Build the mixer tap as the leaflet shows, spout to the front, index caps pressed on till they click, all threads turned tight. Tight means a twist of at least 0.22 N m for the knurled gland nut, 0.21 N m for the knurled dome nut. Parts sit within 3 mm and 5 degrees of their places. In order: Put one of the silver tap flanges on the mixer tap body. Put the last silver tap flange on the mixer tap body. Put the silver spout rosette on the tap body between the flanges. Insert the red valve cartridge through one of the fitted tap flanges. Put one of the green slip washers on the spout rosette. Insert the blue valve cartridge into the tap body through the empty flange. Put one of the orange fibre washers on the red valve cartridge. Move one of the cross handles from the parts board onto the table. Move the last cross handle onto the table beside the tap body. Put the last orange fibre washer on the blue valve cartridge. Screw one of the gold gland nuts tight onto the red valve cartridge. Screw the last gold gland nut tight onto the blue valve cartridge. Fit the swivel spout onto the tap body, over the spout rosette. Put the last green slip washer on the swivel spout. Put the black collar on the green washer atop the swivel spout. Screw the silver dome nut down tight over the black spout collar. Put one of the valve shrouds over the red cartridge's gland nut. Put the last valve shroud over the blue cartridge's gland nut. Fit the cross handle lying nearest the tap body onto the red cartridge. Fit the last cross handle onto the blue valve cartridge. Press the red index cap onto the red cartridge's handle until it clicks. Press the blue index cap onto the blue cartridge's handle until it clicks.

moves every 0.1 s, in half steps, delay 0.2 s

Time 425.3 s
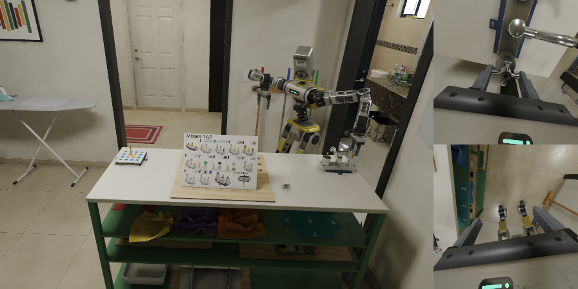C526 R594670761500600500457500590110e580626832 L723703642500600500502500600055e751627705

hold
L499514498
L499528498
L500534500
L500528500
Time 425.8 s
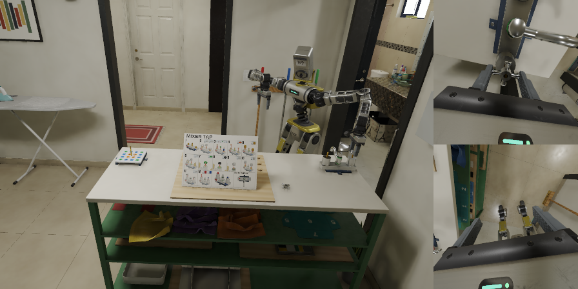C526 R594670762500600500457500590110e580626832 L723705642500600500502500600055e750628704

L500516500
hold
L500500500
hold
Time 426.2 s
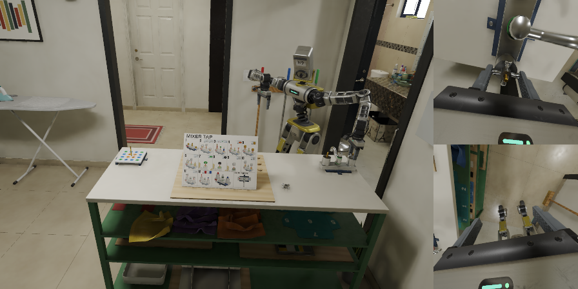C526 R594670762500600500457500590110e580626832 L723710642500600500502500600055e750629703

L500500500500500500510
L500500500500500500509
hold
hold
hold
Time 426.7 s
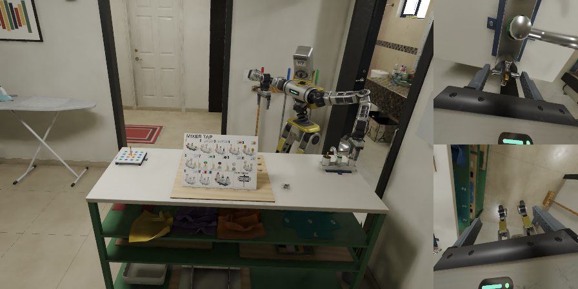C526 R594670762500600500457500590110e580626832 L723710642500600500502500600064e750629703

hold
L500478500500500500503
L496454498500498500500
L473446477500484500500
L447450452500468500500
L426472430500454500500
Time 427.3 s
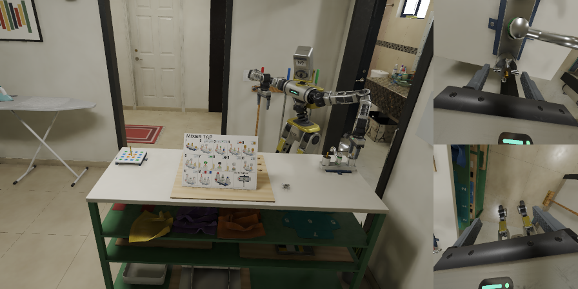C526 R594670762500600500457500590110e580626832 L721702640500600500497500600067e749628703

L419500423500444500500
L435540441500440500500
L458570464498442501500
L483568483498456501500
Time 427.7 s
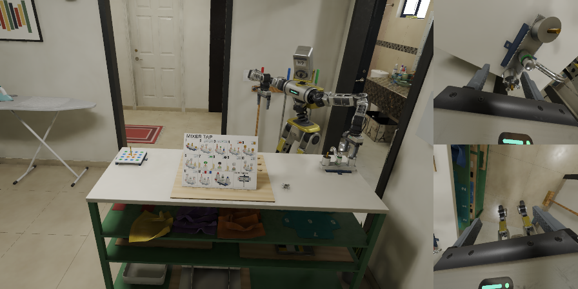C526 R594670761500600500457500590110e580626832 L705702626501600501459499591067e736637689

L496550495498474501500
L500526500498488501500
hold
hold
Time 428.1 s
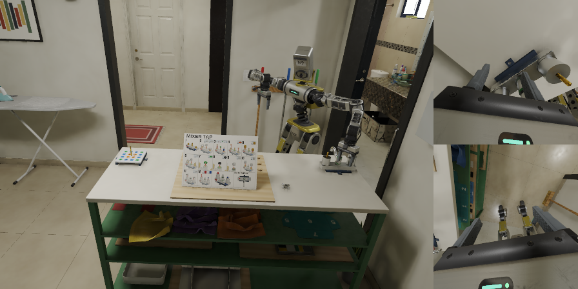C526 R594670762500600500457500590110e580626832 L703713623500600500439500579067e733641687

hold
B503500500
B510500499
B520500498
B531500496
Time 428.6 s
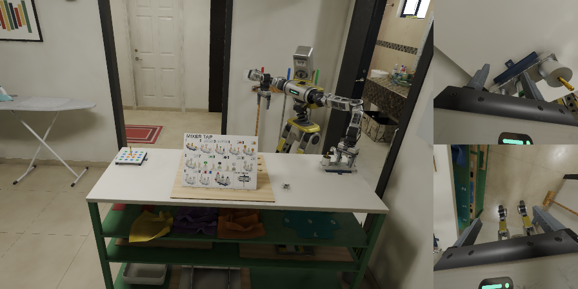C526 R593670761500600500457500590110e579626831 L701713623499600500439500579067e731641686

B541500495
B549500495
B556500495
B561499494
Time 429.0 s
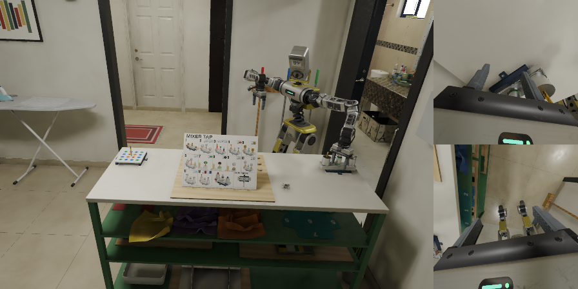C526 R579670756500600500458500591110e564626825 L686713617499600500440500580067e715641678

B564499493
B566499492
B566500492
B565500493
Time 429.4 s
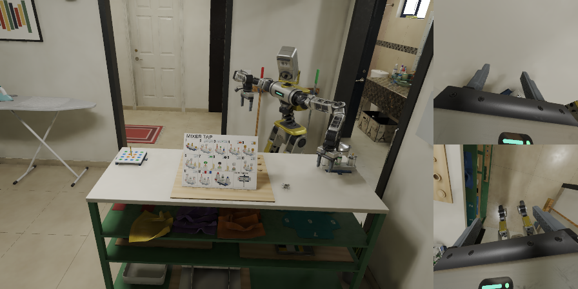C526 R550670745500600500460500592110e539626816 L654713604499600500442500581067e687641666

B561500494
B556500494
B549500495
B542500496
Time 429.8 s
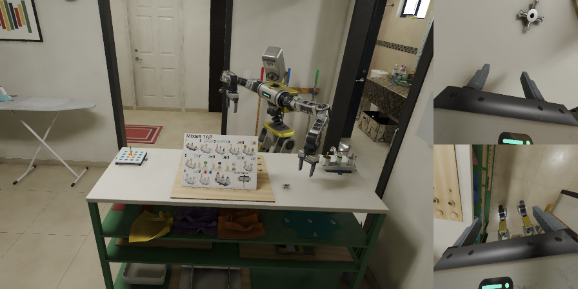C526 R524670736500600500462500592110e515626807 L625713592500600500443500582067e659641654

B532499496
B522499497
B511500499
hold
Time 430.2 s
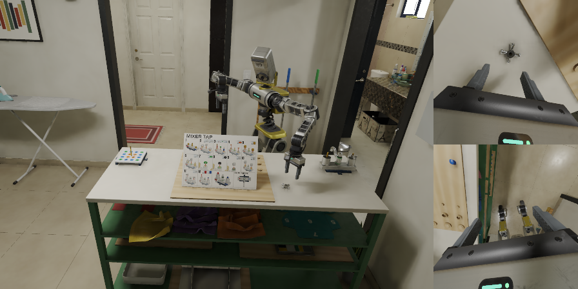C526 R511670732500600500463500593110e501626803 L610713587500600500444500583067e644641648

hold
hold
hold
hold
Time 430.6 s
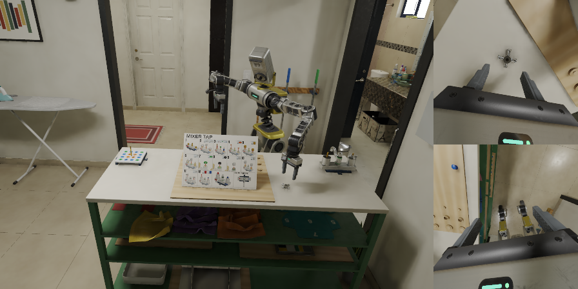C526 R510670732500600500463500593110e501626803 L609713587499600500444500583067e644641648

hold
hold
L494520499
L490544497
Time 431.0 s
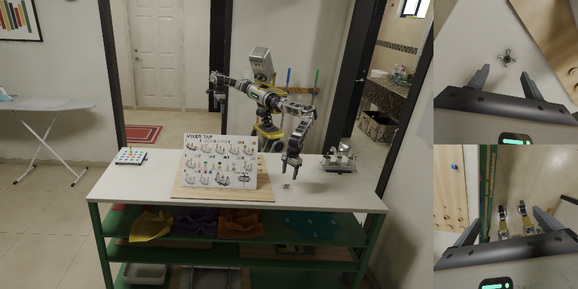C526 R510670732500600500463500593110e501626803 L609713587499600500444500583067e643641648

L492566499
L494574499500498500500
L496566501
L499546498
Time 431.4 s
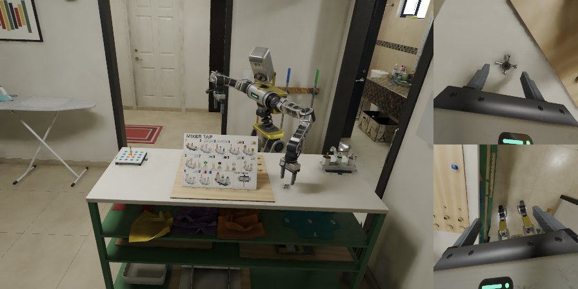C526 R509670732500600500463500593110e501626803 L607728586499600500444500583067e640646646

L500522500
L500508500
L500500500
hold
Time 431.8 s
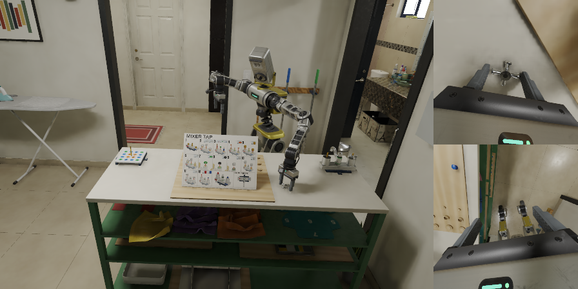C526 R509670732500600500463500593110e501626803 L607732586499600500444500583067e638648645

L500500500500500500481
L500500500
hold
hold
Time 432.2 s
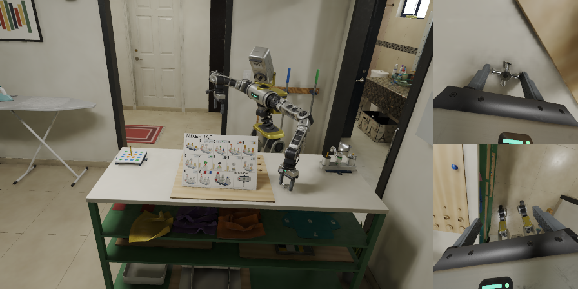C526 R509670732500600500463500593110e501626803 L607732586499600500444500583055e638648645

hold
L500500500500500500492
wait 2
L500478500
L497454502500504500500
L483430515500516500500
L466416528500530500500
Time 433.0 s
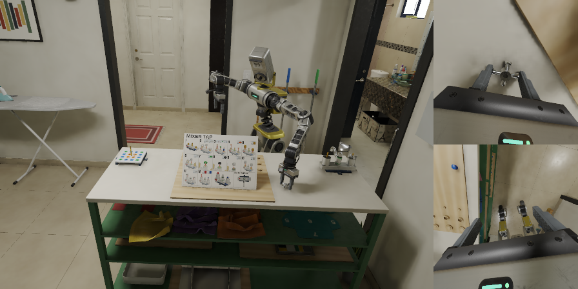C526 R509670732500600500463500593110e501626803 L606726587500600500446500584055e639646646

L448414543500546500500
L435420553500558500500
L435428553500560500500
L441436548500554500500
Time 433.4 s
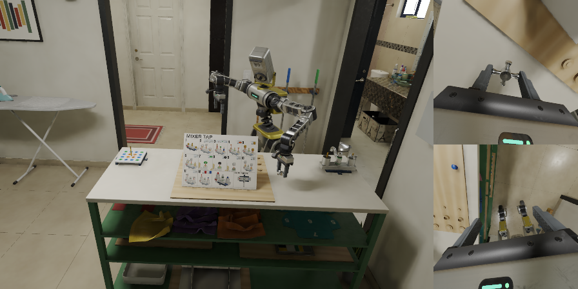C526 R510670732500600500463500593110e501626803 L596710595500600499474501597055e644640648

L456452538501540502500
L471468524503526500500
L484484512502514499500
hold
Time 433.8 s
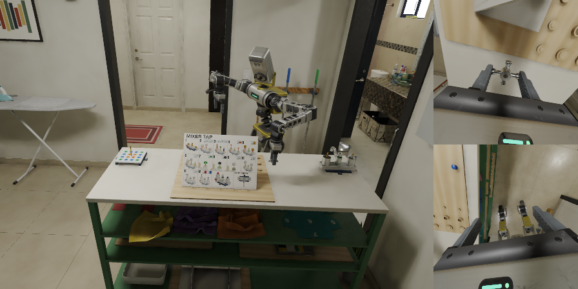C526 R509670732500600500463500593110e501626803 L587699603499600500505500600055e643640648

hold
hold
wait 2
L503502500
hold
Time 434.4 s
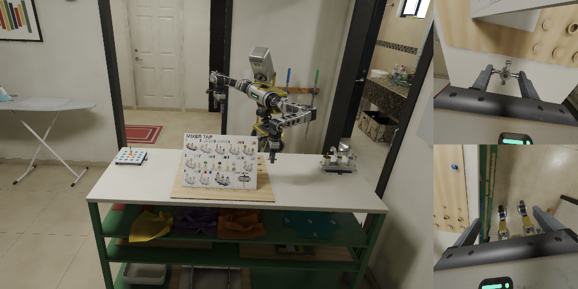C526 R509670732500600500463500593110e501626803 L586698604500600500508500600055e643641648

hold
hold
B497500500
B490500501
B480500502
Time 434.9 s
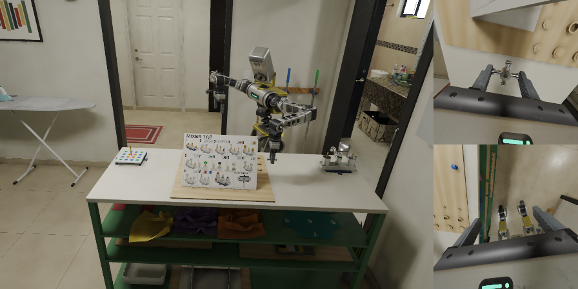C526 R510670732500600500463500593110e501626803 L586698604500600500508500600055e644640648

L503498500500500503500 B470500502
B460500503
L501498502 B452500503
B445500504
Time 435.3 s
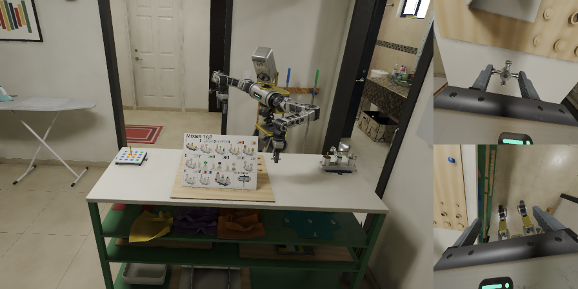C526 R519670735500600500463500593110e512626807 L596699607499600500507500600055e656640653

B440500505
B436499505
B433499505
B432500505
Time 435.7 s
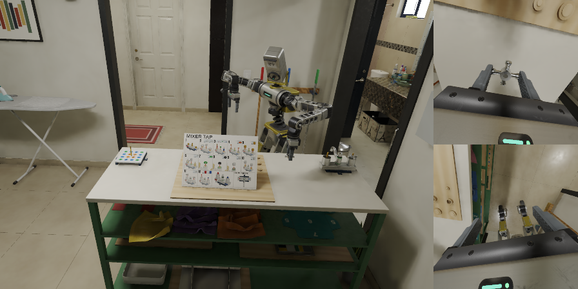C526 R542670743500600500461500592110e536626815 L621698617499600500506500600055e682640664

B434500505
B437500505
B441500504
B446500504
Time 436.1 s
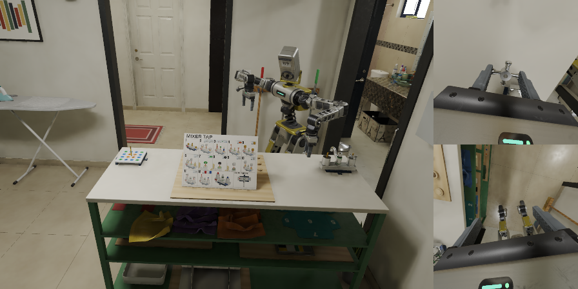C526 R573670755500600500460500591110e562626825 L654698630499600500504500600055e710640676

B454500504
B462500503
B471500502
B481500501
